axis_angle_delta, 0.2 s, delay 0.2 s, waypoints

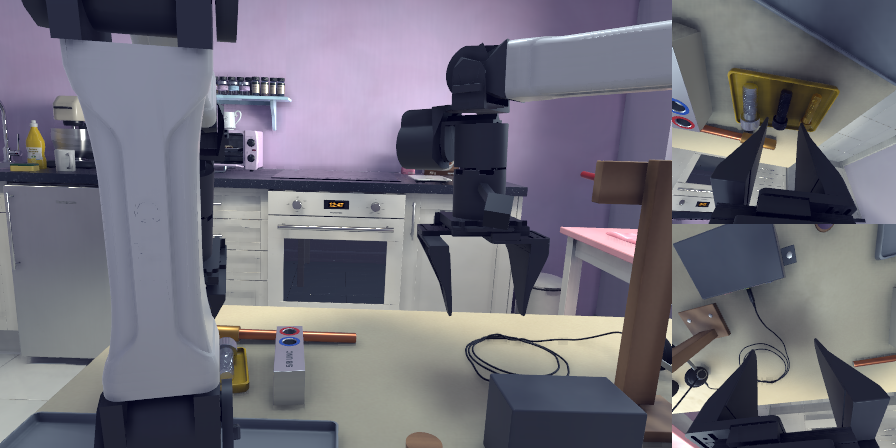R 278 33 115, -2 -4 -100, 3 100 -4, 75. L 298 370 54, 26 11 -96, -24 97 5, 40. Camera -198 197 288, 98 0 -19, 1 -100 3

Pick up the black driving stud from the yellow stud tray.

left position: 0.1 -0.1 -2.3; rotation: -0.24 0.97 0.04 0.1
